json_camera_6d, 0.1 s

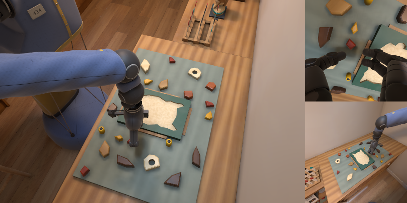R -65 117 913, -1 56 83, 2 -83 56, 41, tips 0 -38 164, 15 25 161, -15 26 161. Base. Camera 893, 0 -56 -83
{"arm": {"position": [-0.065, 0.117, 0.913], "rotation": [-1.000, -0.019, 0.004, 0.018, -0.831, 0.557], "gripper": 0.041, "thumb": [0.000, -0.038, 0.164], "index": [0.015, 0.025, 0.161], "middle": [-0.015, 0.026, 0.161]}, "base": [0.000, 0.000, 0.000]}

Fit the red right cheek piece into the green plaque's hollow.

{"arm": {"position": [-0.081, 0.141, 0.918], "rotation": [-1.000, 0.010, -0.015, -0.017, -0.832, 0.555], "gripper": 0.031, "thumb": [0.000, -0.029, 0.159], "index": [0.015, 0.023, 0.160], "middle": [-0.015, 0.023, 0.160]}, "base": [0.000, 0.000, 0.000]}
